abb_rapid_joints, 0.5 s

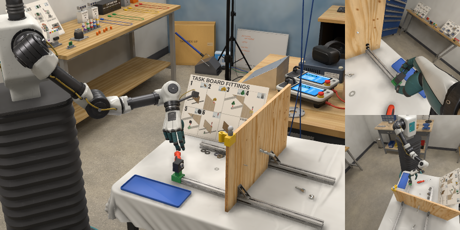R joints 35 -4 56 -43 -101 123, 521 -325 904, 18 -16 -97, -52 -85 4, 41, tips 15 19 125, 24 76 126, 6 75 125, -10 40 66, -21 39 60. Torso joints 438. Base. Camera -103 -1890 1853, 32 84 -44, 93 -37 -3
MoveAbsJ [34.6,-3.5,55.8,-43.1,-101.4,123.3], vmax, fine, tool0;
g_MoveTo 41.3;
Set_thumb [15.1,19.1,124.5];
Set_index [23.6,75.5,125.7];
Set_middle [6.2,75.3,125.2];
Set_ring [-9.8,39.9,66.3];
Set_little [-21.4,39.2,59.9];
Set_torso [437.8];
Set_base [0.0,0.0,0.0];

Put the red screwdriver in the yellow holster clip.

MoveAbsJ [28.0,-4.5,65.6,-46.6,-88.9,105.0], vmax, fine, tool0;
g_MoveTo 43.0;
Set_thumb [15.1,17.9,124.7];
Set_index [23.6,76.0,125.9];
Set_middle [6.2,75.9,125.4];
Set_ring [-9.7,39.9,66.0];
Set_little [-21.2,39.2,60.1];
Set_base [-0.1,-0.1,0.0];
